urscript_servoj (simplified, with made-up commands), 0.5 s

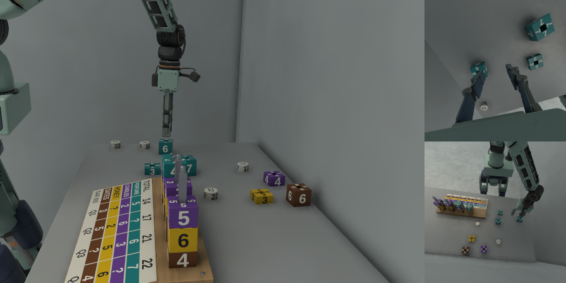R joints 10 50 44 102 -44 48 68, 483 188 902, -3 0 -100, -22 -98 0, 58. Torso joints 416. Base. Camera 308 -993 1197, 25 93 -27, 97 -25 4
servoj([0.1784, 0.8790, 0.7665, 1.7837, -0.7725, 0.8437, 1.1840])
rq_move(148)
set_torso([0.416])
set_base([0.000, 0.000, 0.0000])

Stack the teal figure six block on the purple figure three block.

servoj([0.0418, 0.9326, 0.7408, 1.7035, -0.8130, 0.8400, 1.3029])
